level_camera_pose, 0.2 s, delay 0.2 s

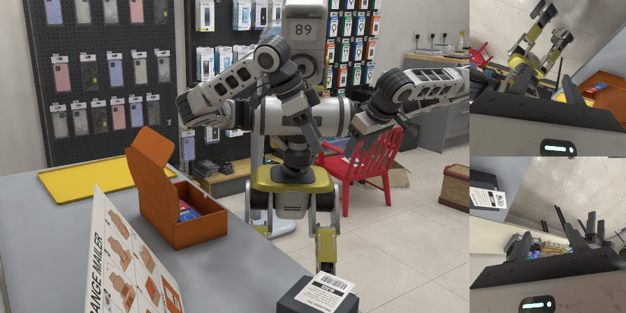R 178 282 881, 49 87 3, 13 -11 99, 66. L 315 353 1031, -18 87 46, -84 11 -53, 60. Base. Camera 602, 0 34 94, 100 -1 0
R544571470549587503513489599066 L579588508482587546416511447060 B500500500

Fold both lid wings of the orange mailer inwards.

L579588508482587546416511446060 B482503355
